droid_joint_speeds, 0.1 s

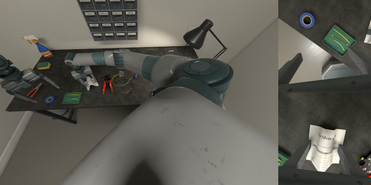R joints 63 13 -71 56 -118 85 56, 733 -113 13, 0 0 -100, -27 -96 0, 75. L joints 79 21 -79 70 78 -92 48, 729 138 170, 0 0 -100, 0 -100 0, 128. Torso joints 785. Camera 100 -48 692, 32 -36 -87, -74 -67 0

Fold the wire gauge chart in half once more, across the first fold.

[0.01, 0.01, 0.00, 0.03, 0.00, 0.02, 0.01, 0.47, 0.00, 0.00, 0.00, 0.00, 0.00, 0.00, 0.00, 0.00, 0.000]
